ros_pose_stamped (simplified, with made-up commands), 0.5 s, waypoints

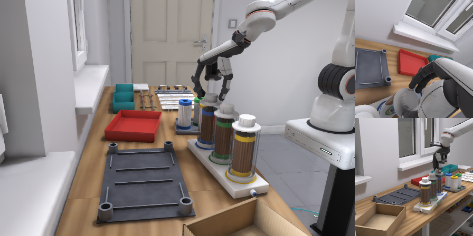R 525 -115 227, 1 1 -100, 60 -80 0, 56, tips 21 28 177, 33 105 178, 8 105 177, -14 57 94, -30 55 84. Base. Camera 1004 760 484, -35 -87 -33, -93 37 3
pose: {position: {x: 0.5250, y: -0.1153, z: 0.2273}, orientation: {x: -0.949, y: -0.316, z: -0.003, w: 0.002}}
gripper: {position: 0.0559}
thumb: {thumb_x: 0.0214, thumb_y: 0.0279, thumb_z: 0.1766}
index: {index_x: 0.0334, index_y: 0.1051, index_z: 0.1779}
middle: {middle_x: 0.0085, middle_y: 0.1051, middle_z: 0.1775}
ring: {ring_x: -0.0142, ring_y: 0.0568, ring_z: 0.0941}
little: {little_x: -0.0305, little_y: 0.0555, little_z: 0.0844}
base: {forward: 0.0000, left: 0.0000, turn_left: 0.000}

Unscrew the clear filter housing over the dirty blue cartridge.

pose: {position: {x: 0.5252, y: -0.1151, z: 0.2278}, orientation: {x: -0.985, y: 0.173, z: 0.004, w: -0.001}}
gripper: {position: 0.0558}
thumb: {thumb_x: 0.0214, thumb_y: 0.0281, thumb_z: 0.1766}
index: {index_x: 0.0339, index_y: 0.1050, index_z: 0.1778}
middle: {middle_x: 0.0085, middle_y: 0.1048, middle_z: 0.1774}
ring: {ring_x: -0.0143, ring_y: 0.0568, ring_z: 0.0943}
little: {little_x: -0.0299, little_y: 0.0553, little_z: 0.0838}
base: {forward: 0.0000, left: -0.0001, turn_left: 0.000}
